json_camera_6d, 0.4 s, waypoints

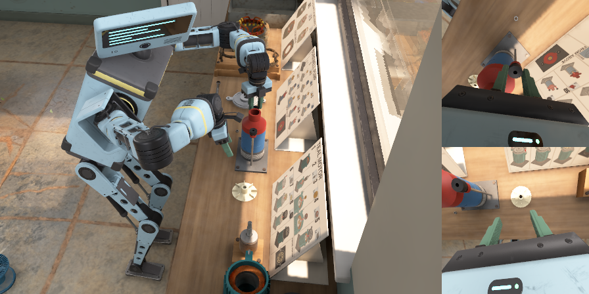R 28 -1 1661, 33 67 67, 5 69 -72, 60. L 138 -161 1862, 0 73 68, 89 -31 33, 29. Base. Camera 1360, 0 -73 -68
{"right": {"position": [0.028, -0.001, 1.661], "rotation": [0.941, -0.274, -0.199, 0.050, 0.695, -0.718], "gripper": 0.060}, "left": {"position": [0.138, -0.161, 1.862], "rotation": [-0.450, -0.611, 0.651, 0.893, -0.309, 0.327], "gripper": 0.029}, "base": [0.000, 0.000, 0.000]}

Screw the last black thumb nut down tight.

{"right": {"position": [0.028, -0.002, 1.661], "rotation": [0.941, -0.274, -0.199, 0.050, 0.695, -0.718], "gripper": 0.060}, "left": {"position": [0.138, -0.161, 1.862], "rotation": [-0.933, -0.246, 0.264, 0.361, -0.638, 0.680], "gripper": 0.040}, "base": [0.000, 0.000, 0.000]}
